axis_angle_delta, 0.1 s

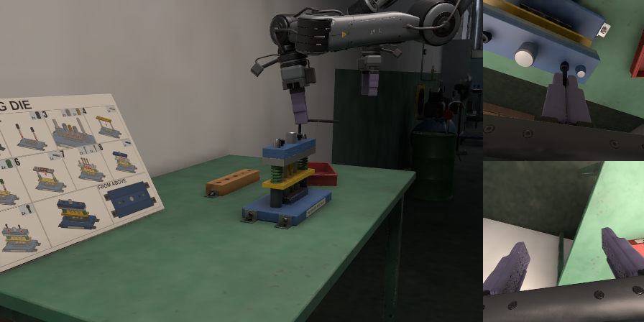R 244 -306 1102, 0 0 -100, 0 100 0, 94. L 532 239 1058, -17 5 -99, -25 -97 0, 5. Base. Camera 646 1361 1160, 3 -98 -18, -100 -3 0

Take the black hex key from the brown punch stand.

left position: 0.0 0.0 -0.1; gripper: 0.0
base: 0.0 0.0 0.0
